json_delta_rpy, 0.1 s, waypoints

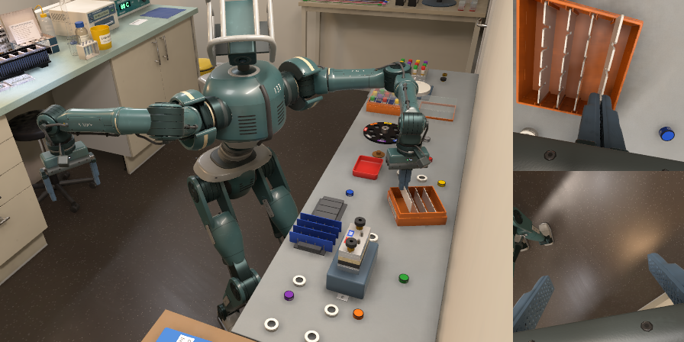R 57 -590 192, 0 0 -100, 0 -100 0, 110. L 509 235 81, 0 1 -100, -58 -81 -1, 1. Base. Camera 1226 -757 915, -70 46 -55, 57 82 -5

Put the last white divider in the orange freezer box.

{"left": {"position": {"x": 0.2, "y": -0.1, "z": -10.0}, "grip": 0.00}, "base": {"forward": 0.2, "left": 0.0, "turn_left": 0.0}}
